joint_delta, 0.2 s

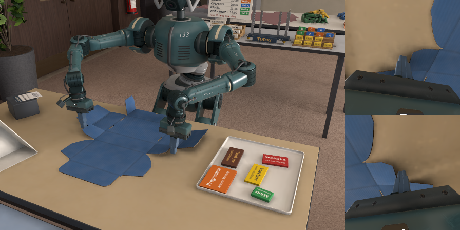R joints 89 36 -101 75 95 -77 39, 554 -216 23, 0 6 -100, -1 -100 -6, 0. L joints 84 37 -93 75 90 -79 37, 559 216 18, 2 -8 -100, -1 -100 8, 0. Torso joints 303. Base. Camera 1531 695 709, -80 -40 -45, -44 90 -1

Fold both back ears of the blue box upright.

R497490493495503508503500 L494494499499497509505500 T498 B500500500
